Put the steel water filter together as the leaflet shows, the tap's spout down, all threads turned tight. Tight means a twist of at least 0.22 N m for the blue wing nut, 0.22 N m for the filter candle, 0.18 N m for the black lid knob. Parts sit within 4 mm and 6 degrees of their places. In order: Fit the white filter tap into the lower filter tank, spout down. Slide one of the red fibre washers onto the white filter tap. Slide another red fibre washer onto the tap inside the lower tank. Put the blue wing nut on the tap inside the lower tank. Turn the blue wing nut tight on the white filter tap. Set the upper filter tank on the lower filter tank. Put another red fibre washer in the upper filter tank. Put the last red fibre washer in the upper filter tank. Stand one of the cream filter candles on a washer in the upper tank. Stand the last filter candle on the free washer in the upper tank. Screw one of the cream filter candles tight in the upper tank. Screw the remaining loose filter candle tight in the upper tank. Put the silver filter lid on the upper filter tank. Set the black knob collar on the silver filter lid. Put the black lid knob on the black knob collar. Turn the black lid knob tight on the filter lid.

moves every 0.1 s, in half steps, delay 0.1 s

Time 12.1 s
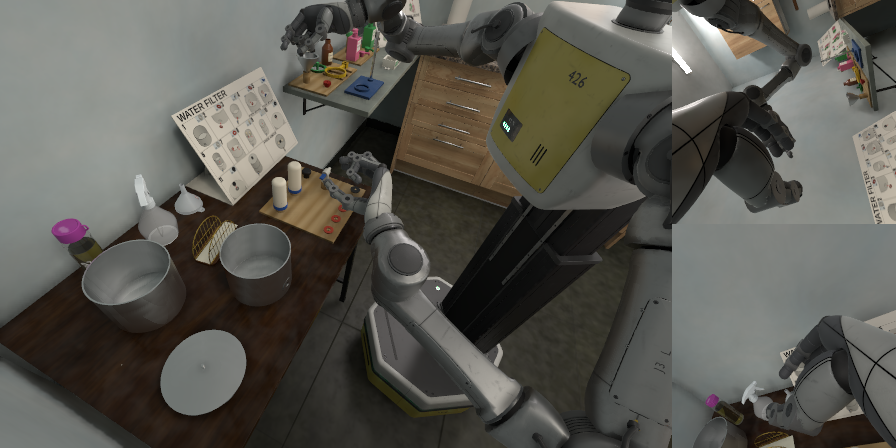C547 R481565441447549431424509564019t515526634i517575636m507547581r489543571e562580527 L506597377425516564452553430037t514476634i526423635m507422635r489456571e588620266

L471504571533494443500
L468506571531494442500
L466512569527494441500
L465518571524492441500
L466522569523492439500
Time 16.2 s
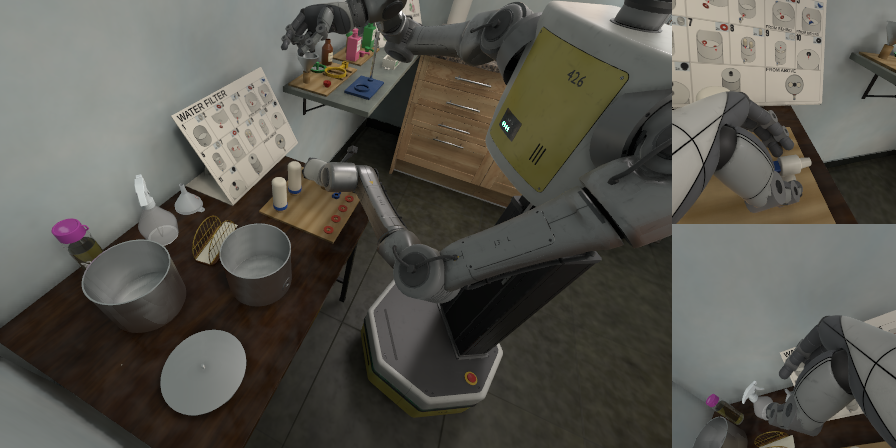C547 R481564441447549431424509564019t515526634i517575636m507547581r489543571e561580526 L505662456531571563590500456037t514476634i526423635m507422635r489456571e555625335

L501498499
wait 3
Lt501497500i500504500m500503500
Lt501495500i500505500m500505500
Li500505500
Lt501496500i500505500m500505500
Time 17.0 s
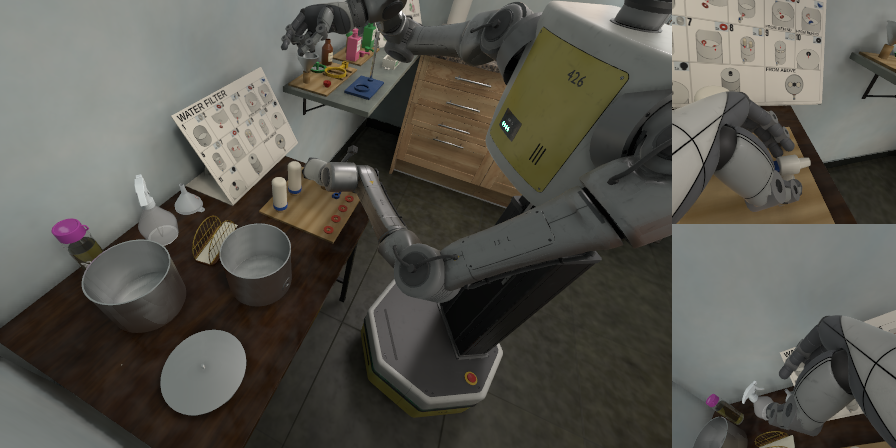C547 R481564441447549431424509564019t515526634i517575636m507547581r489543571e561580526 L504662456530571563590500457030t515473634i526427635m507426635r489456571e555625335

Lt500497500i500505500m500505500
Lt500497500i500505500m500505500
Lt500497500i500505500m500505500
Lt501497500i500506500m500505500
Lt501496500i500501500m500505500
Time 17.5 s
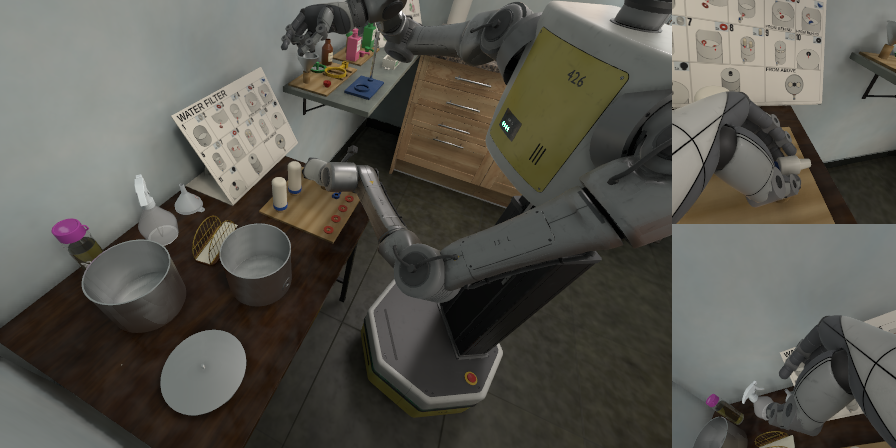C547 R481564441447549431424509564019t515526634i517575636m507547581r489543571e561580526 L504662456530571563590500457018t515468634i526434636m507433636r489456571e555625335

Lt500501500m500503500
Lt501489497i499507498m499505498r500500499
Lt502479493i498513496m499509495r500500497
Lt503470489i497516494m499513493
Lt503471489r500500497
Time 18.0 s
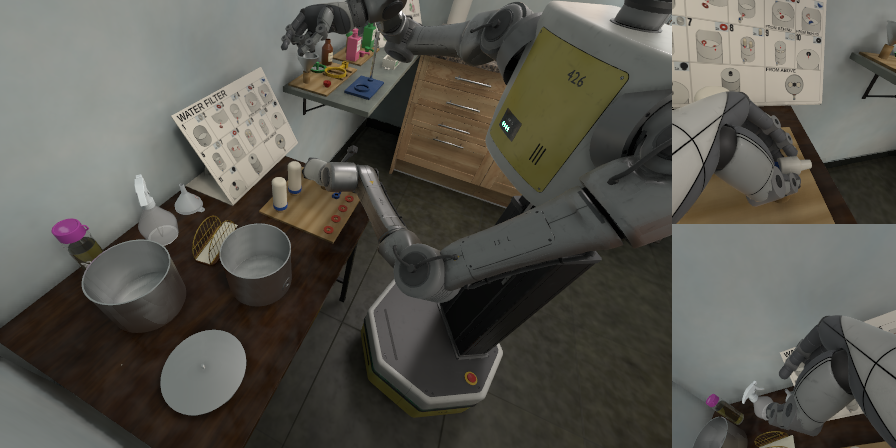C547 R481564441447549431424509564019t515526634i517575636m507547581r489543571e561580526 L504662456530571563590500457015t516467634i526435636m507436635r489456569e555625335

Lt503471489i497516494m499513494r500500497
Lt503471489r500500497
Lt503471489r500500497
Lt503471489r500499497
Lt503472489r500499497
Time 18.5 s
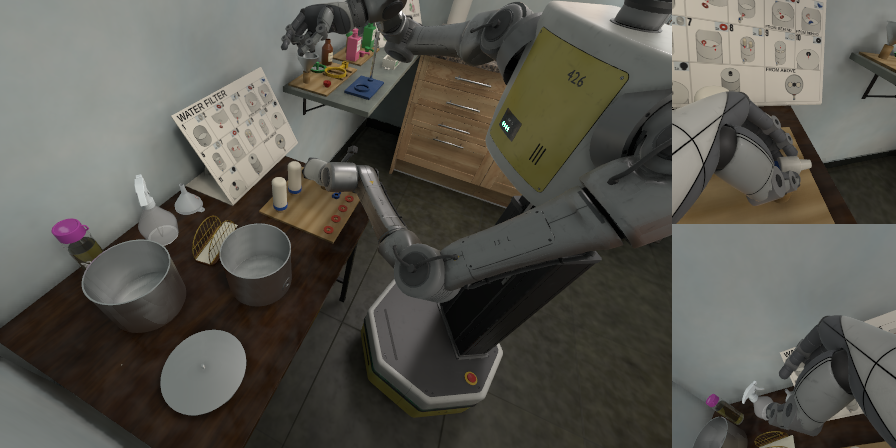C547 R481564441447549431424509564019t515526634i517575636m507547581r489543571e561580526 L504662456530571564590500457014t516466634i526435636m507436635r489455563e555625335

Lt503472489r500499497
Lt502472489r500499497
Lt502472489
Lt502472489r500499499
Lt502472489
L501490499t502472489
L501476499t502472489
L503454497t502472489
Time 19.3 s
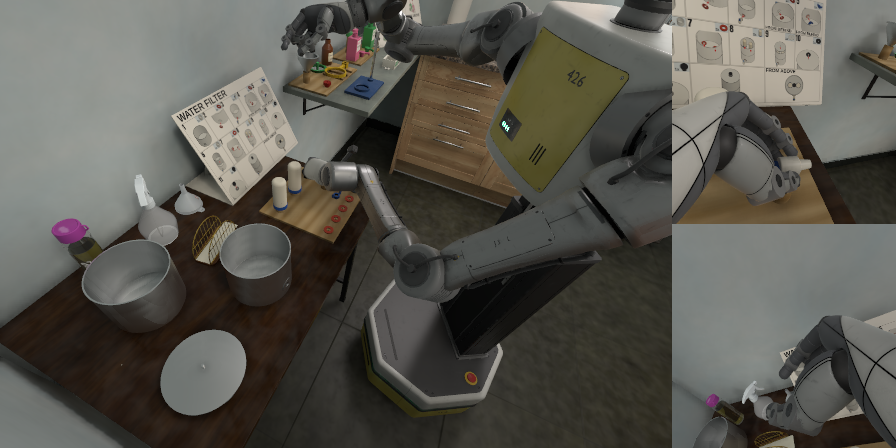C547 R481564441447549431424509564019t515526634i517575636m507547581r489543571e561580526 L504660456530571564590500457014t516466634i526435636m507436635r489454560e555625335

L504430498t502472489
L503410494499502501500t502472489e464472486
L502394489499504504500t502472489e454462479
R502506486494496500500 L498406466495512514500t502472489
R504524463480490501500 L497434438491522527500t502472489
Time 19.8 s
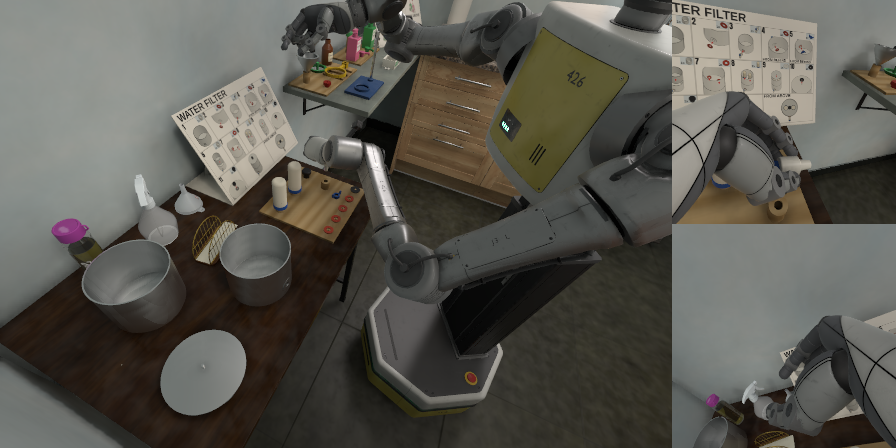C547 R481565440448548429423510563019t515526634i517575636m507547581r489543571e561581526 L504638453529574561589504454014t516466634i526435636m507436635r489454560e546618329

R506546437465484500500 L494466408486530539500t502472489
R510564415450478501500 L492486390484536547500t502472489
R518570406442474498500 L493496383481540550500t502472489
R528568410438474497500 L495498381483540552500t501472489e473418381
R539562419436476496500 L495498381483540552500t501472489e481412385
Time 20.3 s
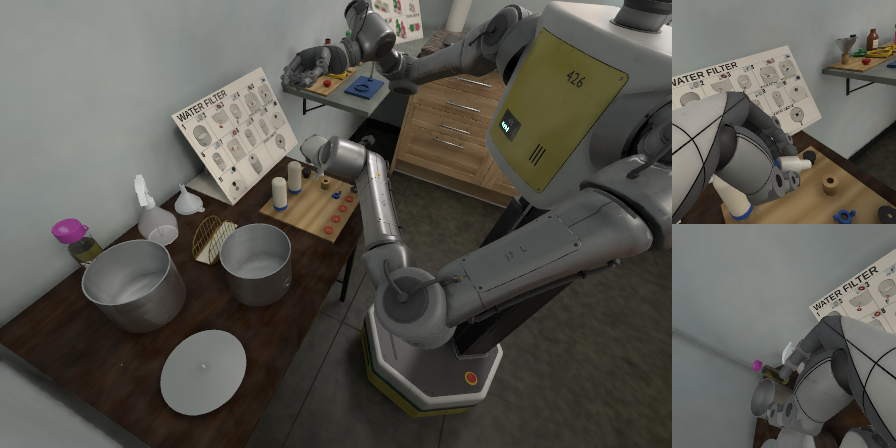C547 R484579419465512407413533537019t515526634i517575636m507547581r489543571e571610514 L501634425510590543563528428014t516466634i526435636m507436635r489454560e538603301

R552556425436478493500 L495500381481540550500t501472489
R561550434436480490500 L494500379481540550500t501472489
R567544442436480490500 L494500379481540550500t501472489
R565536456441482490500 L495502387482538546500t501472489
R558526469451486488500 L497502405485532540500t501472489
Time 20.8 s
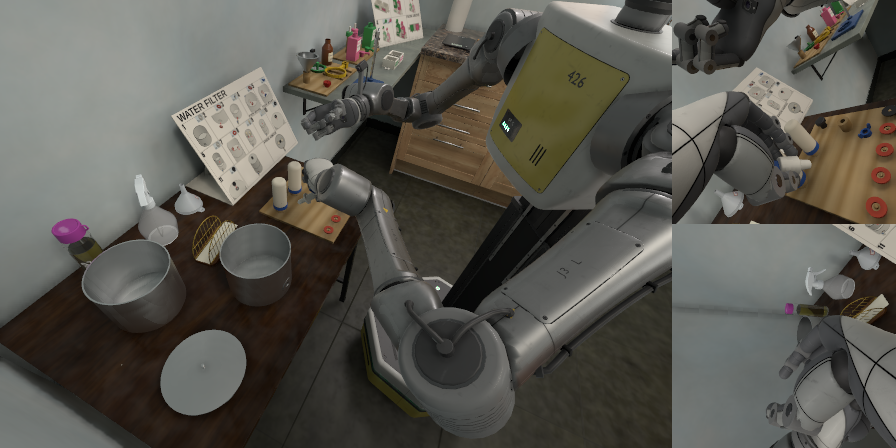C547 R500589402481461410413550497019t515526634i517575636m507547581r489543571e590625504 L498635394479593529520533408014t516466634i526435636m507436635r489454560e540581274

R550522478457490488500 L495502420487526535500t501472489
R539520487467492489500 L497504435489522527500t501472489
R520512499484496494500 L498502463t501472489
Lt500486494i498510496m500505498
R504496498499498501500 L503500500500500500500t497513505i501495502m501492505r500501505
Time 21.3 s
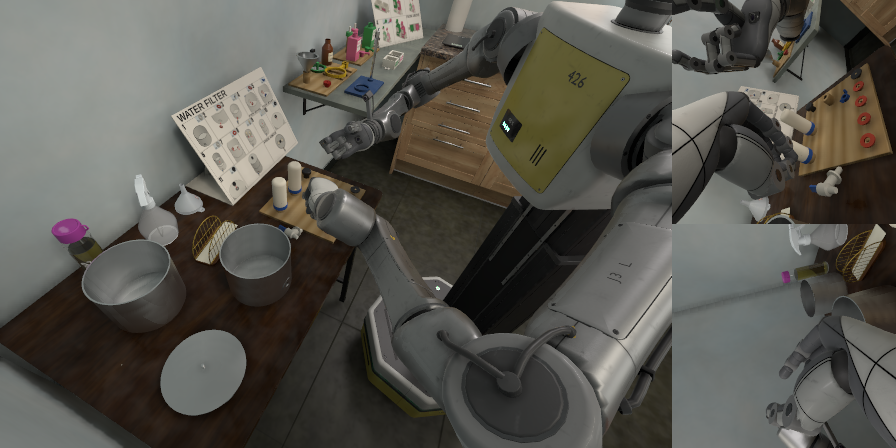C547 R508593400482443420418554480019t515526634i517576636m507547581r489543571e582611517 L497635381466590527500528404000t519451630i525442634m506446631r489454561e543572266

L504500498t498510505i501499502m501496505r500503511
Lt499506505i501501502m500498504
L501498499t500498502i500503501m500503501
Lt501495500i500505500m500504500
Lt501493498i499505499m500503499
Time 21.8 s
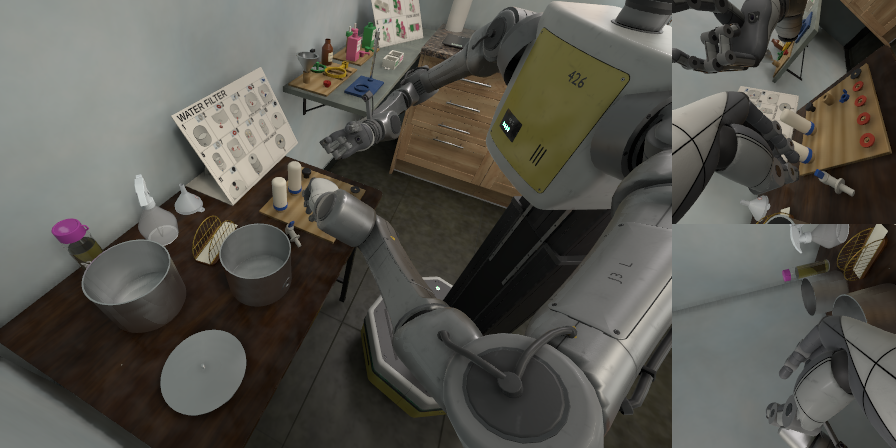C547 R508593400482442420418553480019t515526634i517576636m507547581r489543571e581610517 L497635381466590527500528404000t517457635i526443636m507444636r489457571e543572265

Lt502482493i498510496m499509496r500499497
Lt503473488i496514494m498513493r500500497
Lt502481492i497510495m499509495r500500497
Lt500491497i498506498m501502499r500500497
Lt500502500i500503499m502493503r500500497
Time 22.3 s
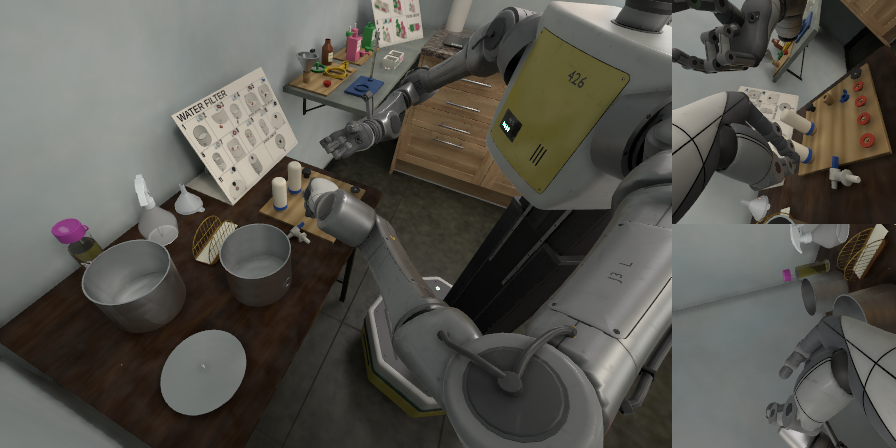C547 R508593400482442420418553480019t515526634i517576636m507547581r489543571e581610517 L497635381466590527500528404000t518451633i526443636m505453631r489457568e543572266

R501502499504498504500t500502501i499498500 L511498497497502506500t499504500i500502499m501493503
R497512497515492511500t500505499i500493498m500500499 L527496495494508519500t498512501i501492501m501485504r500500501
R491522498528484520500t500499500i500498499 L545492489487512535500t496521501i502481501m500480503r500500504
R484530499541476529500t500501500 L559490486482518549500t496524501i501483500m500477503r500500505
R482534499548472533500t500499501i500503501 L570488483480520558500i499486499m500483500r500500504
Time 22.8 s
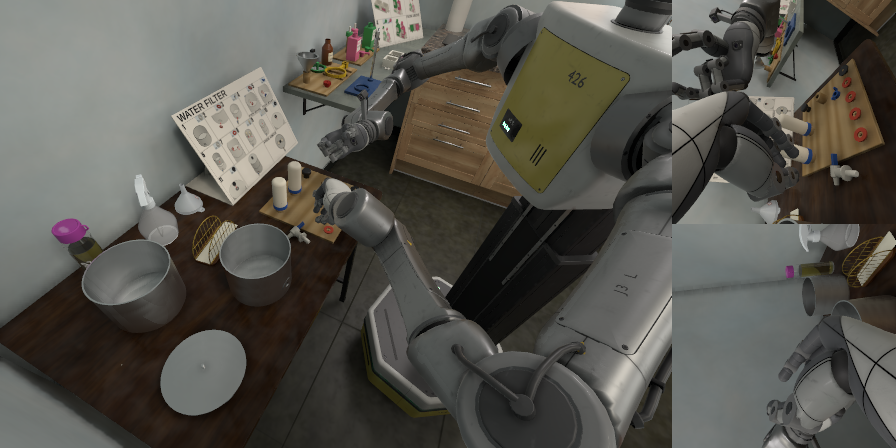C547 R507598399498456410413545480016t515527634i517572635m507547580r489543571e566593523 L504633379448582523486518403023t515470634i528428637m506432635r489457569e549577262

R482534499551472536500 L574488481479522559500
R483534498553472537500 L574488481479522559500
R483536495553472537500 L571490481479522559500
R483536495553472534500 L566492481480520555500
R483534492553472534500e416380453 L553494486484518545500t500499500i500501499
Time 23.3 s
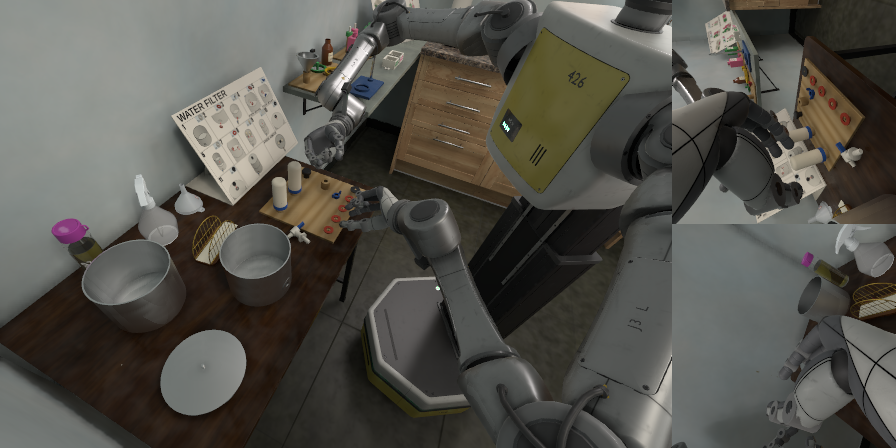C547 R502611399531508405407525472017t515528634i517574636m507547580r489543571e544562521 L522629374415547524465483408039t514478633i526422636m507422635r489457571e562587255

R484534491553472537500e414378437 L536494490489512530500e518510495
R485534489553472537500e419382423 L517498494t500499501
R487534491553472537500e425386413
R488534489553472537500e432394405 L503498500500500500500
R490534488553472537500e437404394
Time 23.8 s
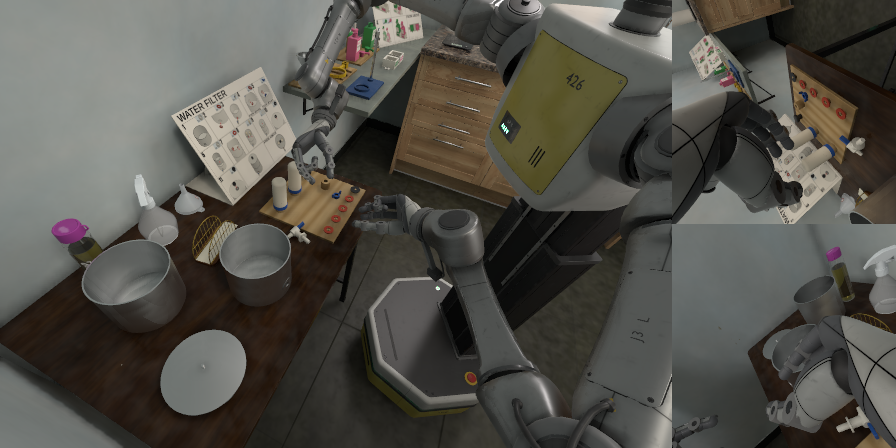C547 R498623397540559430410510457016t515528634i517574636m507547580r489543571e525534502 L525628373412539525464477410038t514477634i526423635m507422635r489457571e565589254

R492538488551472536500
R491538486551472536500
R492538485553472537500
R494538486551472536500
R495538485550474535500e469464385
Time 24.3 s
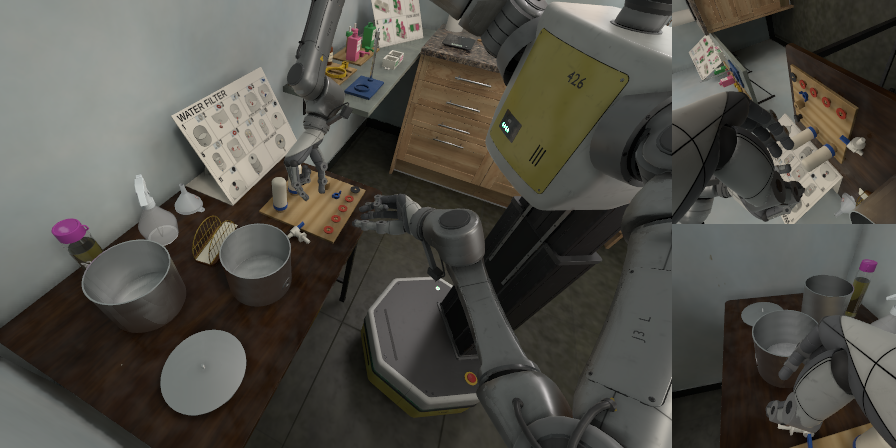C547 R495635396527593474421506439016t515528634i517574636m507547580r489543571e514517475 L525629373412540525464477410037t514476634i526423635m507422635r489457571e564589254

R497540486547474532500e472488394
R498542487542476531500e476506408
R499552489541478529500e477532427
R499572489540478528500e473564435
R501586493531482523500e475580442
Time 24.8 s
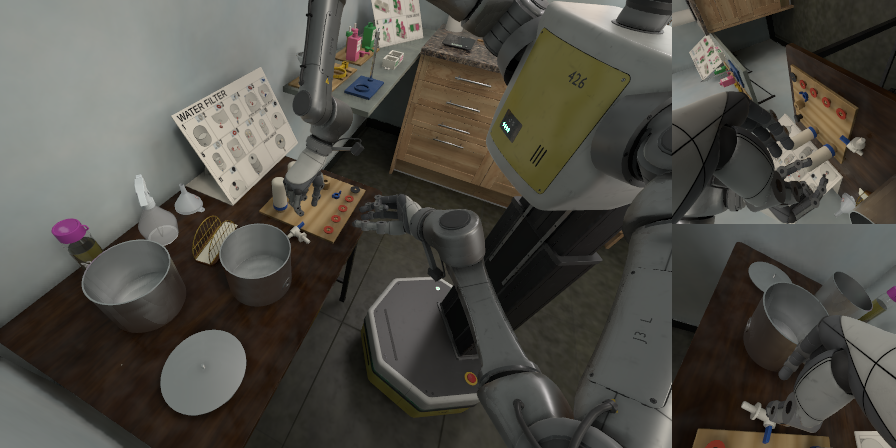C547 R492650395502599515433512427016t515528634i517574636m507547580r489543571e508522454 L525628373412540525464477410037t514476634i526423635m507422635r489457571e565589254

R501582496516490512500e481588477
R504562498504498504500e489578512
R503530503 L502498504
hold
R503498500
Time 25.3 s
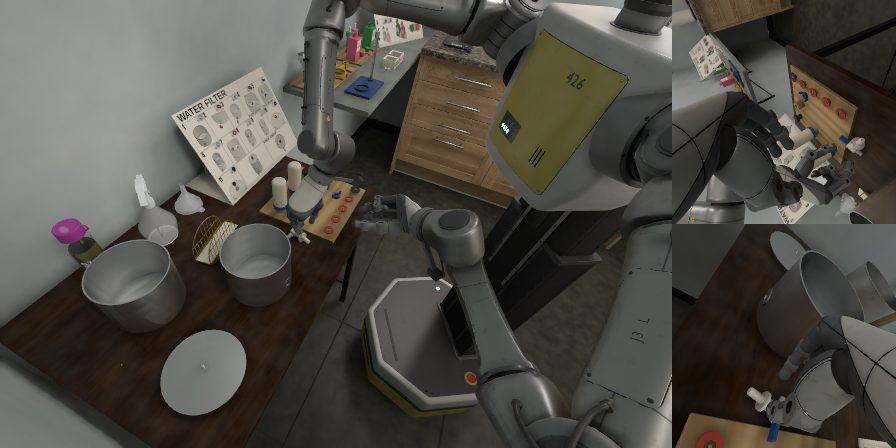C547 R492661395499598519434513426016t515528634i517574636m507547580r489543571e505536453 L525629373412540525464477410037t514476634i526423635m507422635r489457571e564589254

hold
hold
hold
R502500504 L502500504
hold
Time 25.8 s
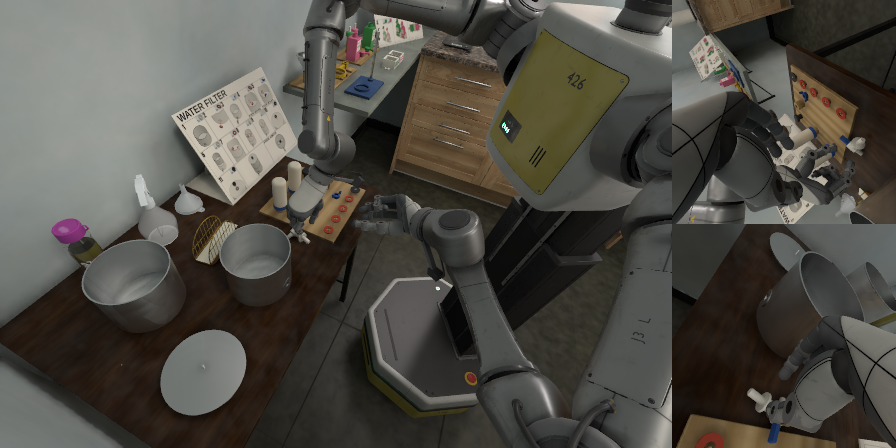C547 R492661395499598519434513426016t515528634i517574636m507547580r489543571e505536453 L525629373412540525464477410037t514476634i526423635m507422635r489457571e564589254

R500498503
hold
R501498501
R503502503t500503500i499498500
R503524503t501504499i500497499
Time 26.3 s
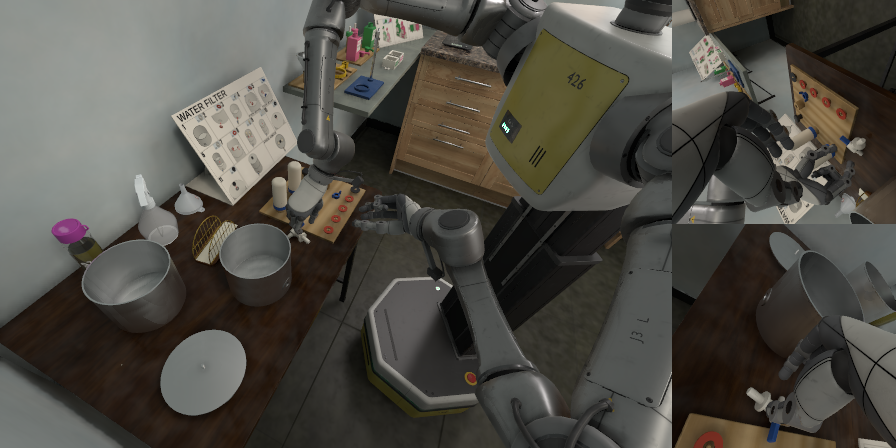C547 R492661395499598519434513426016t515528635i517574636m507547580r489543571e505536453 L525629373412540525464477410037t514476634i526423635m507422635r489457571e564589254

R501550501500498500500t501513497i501489497m500500499r500501498
R501560501499496499500t500501500i500499500m500500501r500501500
R500550503t500508498i501492498m500500499r500500499
R502536504t501514495i502485495m500500497r500500497
R503526503499500501500t499496501i499502501m500500501r500500501e502536510
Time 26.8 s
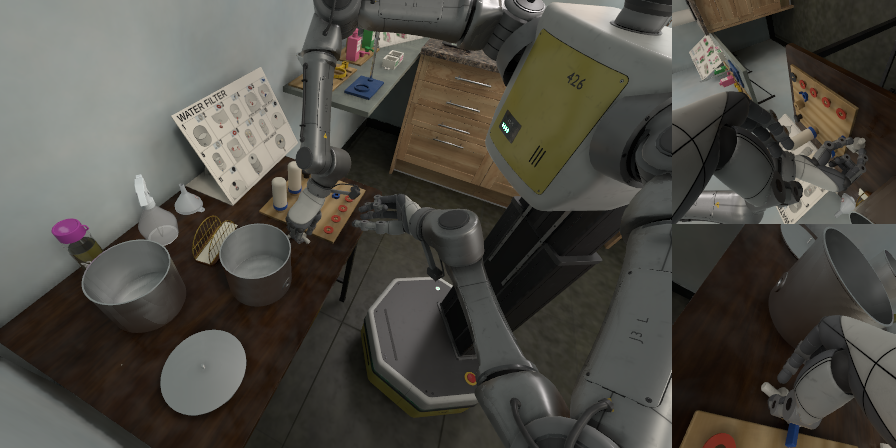C547 R492674395499598518436514425000t517540632i518562633m507547578r489544570e505548453 L525629373412540525464477410037t514476634i526423635m507422635r489457571e564589254

R501514501m500500502
hold
Rt499495501 L501500501
hold
Ri500501500
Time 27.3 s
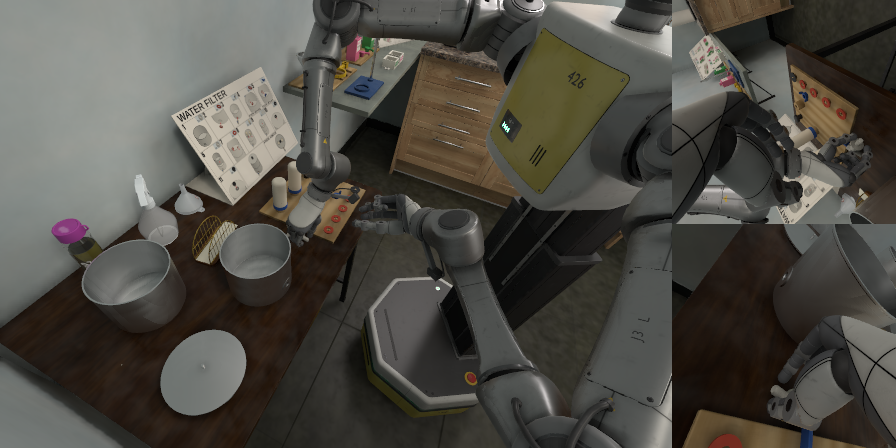C547 R492676395499598518436513425011t515531634i516570635m507547580r489544572e505551454 L525629373412540525464477410037t514476634i526423635m507422635r489457571e564589254

Rt500503500i500499500
Rt501506500i501495500
R503498500
Rt501505500i501495500
Rt501504500i500495500
Rt501504500i500495500
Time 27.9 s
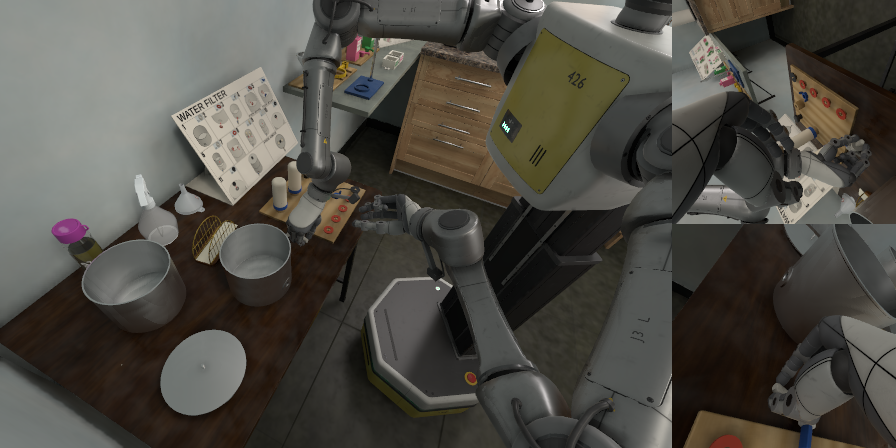C547 R492676395499598518436513425002t516538634i517564636m507547580r489544572e505551454 L525629373412540525464477410037t514476634i526423635m507422635r489457571e564589254

Rt500501500i500499500
Rt501508497i502492497m500500499r500500499
Rt502517493i503484493m500500496r500500497
Rt502523491i504478491
Rt502522491m500500496r500500497
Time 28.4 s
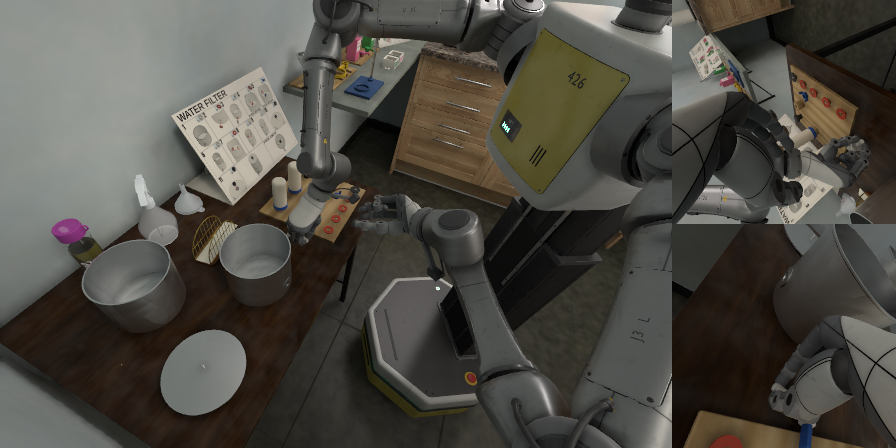C547 R492676395499598518436513425000t517540634i521562635m507547577r489544569e505551454 L525629373412540525464477410037t514476634i526423635m507422635r489457571e564589254

Rt502521492i502479491m500500497r500500497
Rt502521492m500500497r500500497
Rt502521492m500500497r500500497
Rt503521492i503480491m500500497r500501497
Rt503522491m500500497r500501497
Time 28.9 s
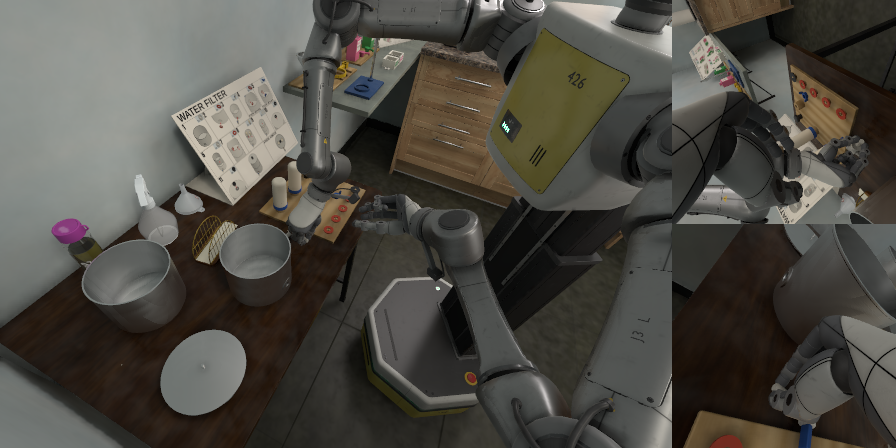C547 R492676395499598518436513425000t517539634i517561635m507547573r489544565e505551454 L525629373412540525464477410037t514476634i526423635m507422635r489457571e564589254

Rt503522491m500500497r500501497
Rt503522492m500500497r500501497
Rt503521492m500501497
Rt503521492r500501498
Rt503521491r500501499
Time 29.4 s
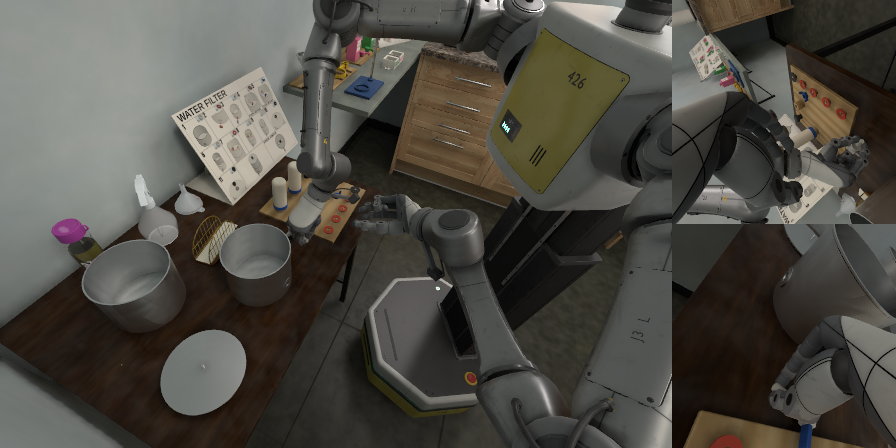C547 R492676395499598518436513425000t517539634i517561635m507548568r489546560e505551454 L525629373412540525464477410037t514476634i526423635m507422635r489457571e564589254

Rt503522492
R503490503t503521492
R503480503t503521492
R501460501t503521491
R501440501t503522492
R501422501497504497500t503522492
